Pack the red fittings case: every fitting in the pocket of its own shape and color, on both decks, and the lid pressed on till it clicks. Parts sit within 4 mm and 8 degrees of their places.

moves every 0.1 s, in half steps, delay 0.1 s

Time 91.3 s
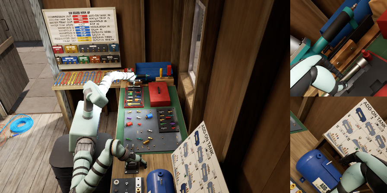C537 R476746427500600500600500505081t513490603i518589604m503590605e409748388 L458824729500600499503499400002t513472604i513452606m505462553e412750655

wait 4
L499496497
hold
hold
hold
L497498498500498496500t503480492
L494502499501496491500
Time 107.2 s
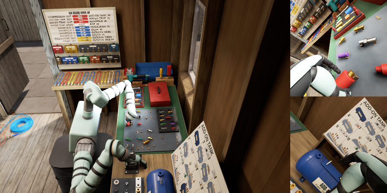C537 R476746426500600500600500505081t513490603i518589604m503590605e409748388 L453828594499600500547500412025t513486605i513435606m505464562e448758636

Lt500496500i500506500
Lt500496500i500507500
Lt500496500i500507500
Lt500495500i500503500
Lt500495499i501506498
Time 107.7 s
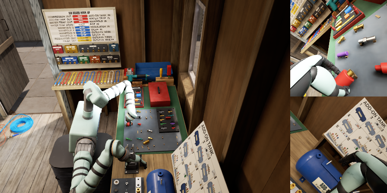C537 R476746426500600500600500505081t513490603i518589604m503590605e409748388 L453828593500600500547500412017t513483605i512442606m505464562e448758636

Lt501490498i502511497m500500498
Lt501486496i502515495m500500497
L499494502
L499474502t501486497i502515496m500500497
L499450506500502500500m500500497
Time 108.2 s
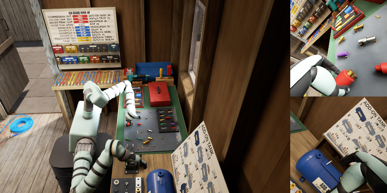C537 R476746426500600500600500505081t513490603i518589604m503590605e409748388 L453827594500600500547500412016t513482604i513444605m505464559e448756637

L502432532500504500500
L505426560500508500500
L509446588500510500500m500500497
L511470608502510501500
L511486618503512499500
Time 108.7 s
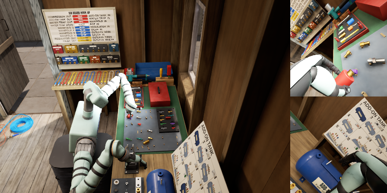C537 R476746426500600500600500505081t513490603i518589604m503590605e409748388 L456812609500600499541499409016t513482605i513444605m506464555e429740647

L512496621501512498500
L512498621501512498500m500499499
L512498621503514499500
L512498621503514499500
L512498621503514499500
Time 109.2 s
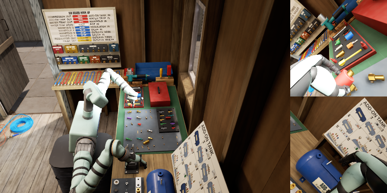C537 R476746426500600500600500505081t513490603i518589604m503590605e409748388 L460811642499600499530499405016t513482605i513444605m506463553e407737653

L513498623503514499500
L514496622503514499500
L512496621502514497500
L512498621502514497500
L512498621503514499500
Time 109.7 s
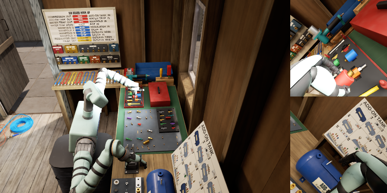C537 R476746427500600500600500505081t513490603i518589604m503590605e409748388 L464811675499600499517499401016t513482605i513444605m506463553e400736654

L512498621503512499500
L511500618504512498500
L513506612504512498500
L511526589501510498500
L505544560501508498500
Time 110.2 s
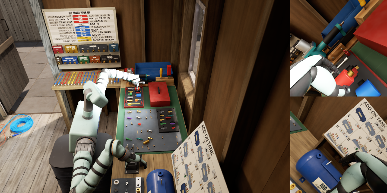C537 R476746427500600500600500505081t513490603i518589604m503590605e409748388 L469813707499600499506499400016t513482605i513444605m506463553e409741654

L502544532504504498500e534522498
L500534512e524512496
L500516500
hold
hold
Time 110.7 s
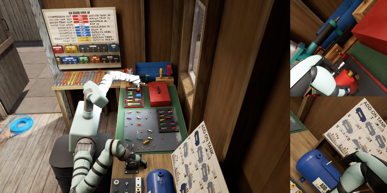C537 R476746427500600500600500505081t513490603i518589604m503590605e409748388 L469822713500600500504500400016t513482605i513444605m506463553e414744653

hold
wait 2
L499496497
hold
Lt502485496m500500499
L498494499
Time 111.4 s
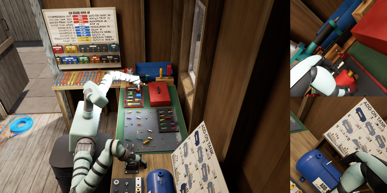C537 R476746427500600500600500505081t513490603i518589604m503590605e409748388 L470822713500600500503500400016t513482605i513444605m506463553e414744653

hold
L498496499
L497500501499500502500
L497506501
L497516501501500503500
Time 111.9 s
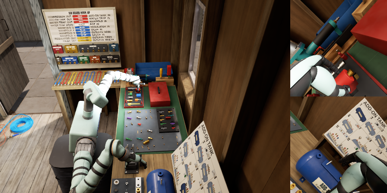C537 R476746427500600500600500505081t513490603i518589604m503590605e409748388 L470823713499600499503499400016t513481604i513443606m506463552e414745653

L497522501
L498518499
L498508499
hold
hold
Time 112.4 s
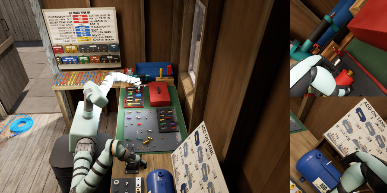C537 R476746427500600500600500505081t513490603i518589604m503590605e409748388 L469828714498600500503500400016t513481604i513443606m506463552e416747653

hold
L498496496498500499500t501493499i501507498
Lt499500500i500501500
L497496498498500499500t500501500i500499500
L498496499496500500500t500501500i500498500
L498494499t500502500i500498500
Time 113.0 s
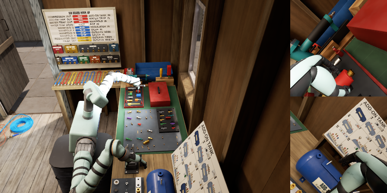C537 R476746427500600500600500505081t513490603i518589604m503590605e409748388 L469828713499600498503498400018t513483604i513442606m506463552e416747653

L498486499t500503500i500498500
L498464496t500509500i500491500m500501504
L498442487500498500500t500507500m500501506
L504432460500496500500t500504500m500502506
L507432429500494500500m500500505
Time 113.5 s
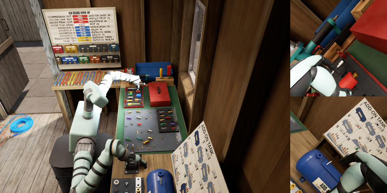C537 R476746427500600500600500505081t513490603i518589604m503590605e409748388 L469819711499600497504497400029t513490605i513433606m506464557e411742654

L509452402500492500500m500499504
L511478387500490500500
L513492381499490502500m500500502
L514498379499490502500
L513498381499490502500
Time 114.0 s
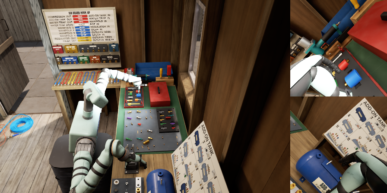C537 R476746427500600500600500505081t513490603i518589604m503590605e409748388 L472811682499600498513498401030t513490605i513432606m506463562e406738653

L513498381499490502500
L513498381499490502500
L514498379497488501500e557500488
L512500378497488501500e567500483
L511498380499490502500e576502477
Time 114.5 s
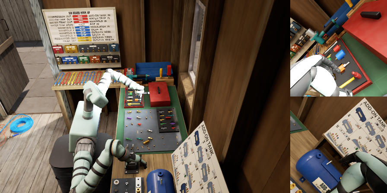C537 R476746427500600500600500505081t513490603i518589604m503590605e409748388 L476811649500600498523498403030t513490605i513432606m506464562e418738651

L513498381499490502500
L514498379499488502500
L511500380499488502500
L511500380499488502500
L512498378500488500500
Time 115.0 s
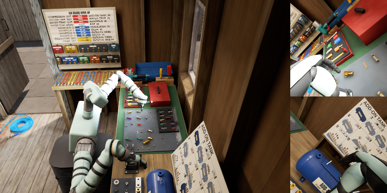C537 R476746426500600500600500505081t513490603i518589604m503590605e409748388 L479811616499600499533499405030t513490605i513432606m506464562e441739640

L511498380500490500500
L511500380497490501500
L511500380497488501500
L513500381499490502500
L513498381499490502500
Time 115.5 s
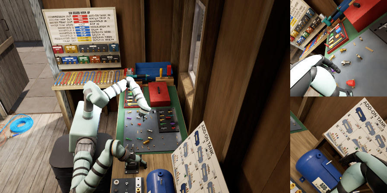C537 R476746426500600500600500505081t513490603i518589604m503590605e409748388 L482811583499600500542500409030t513490605i513432606m506464562e461744619

L511498380498490499500
L510500381498490499500
L511504384498492499500
L509510390498492499500
L506526414498492499500
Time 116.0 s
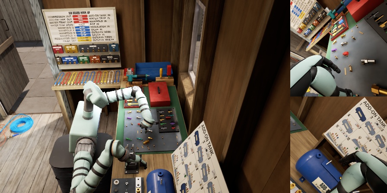C537 R476746426500600500600500505081t513490603i518589604m503590605e409748388 L486811551499600500550501414030t513490605i513432606m506464562e472749591

L503542443
L501544472498498499500
L498534492
L498516499
hold
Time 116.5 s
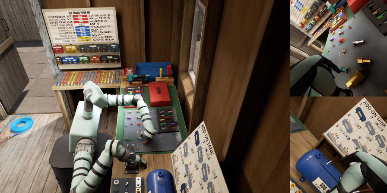C537 R476746426500600500600500505081t513490603i518589604m503590605e409748388 L487821540499600500553501415030t513490605i513432606m506464562e473757582

L497498501
hold
hold
hold
L496498502
L495498504
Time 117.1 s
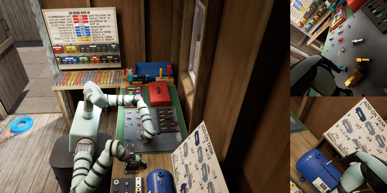C537 R476746426500600500600500505081t513490603i518589604m503590605e409748388 L487821540499600500553500415030t513490605i513432606m506464562e473757583

hold
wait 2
Lt500495500i500505500
hold
hold
Lt500497500i500503500
